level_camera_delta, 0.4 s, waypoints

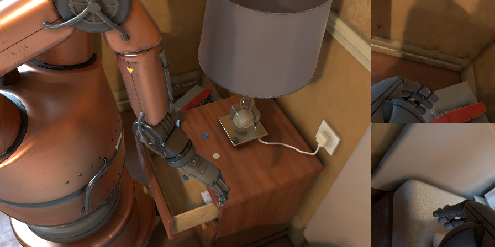R 47 735 417, 0 100 0, 92 0 -40, 81, tips 13 -10 103, 18 89 104, 3 90 105, -11 90 102. L -33 1027 1029, 80 52 31, 59 -56 -58, 48, tips 13 -9 104, 18 -70 105, 4 -70 105, -10 -70 102. Camera 1550, 0 77 63, 100 0 0

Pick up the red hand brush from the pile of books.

R500543499500500500500 L500543500500500500499t500500500i500500500m500500500r500500500
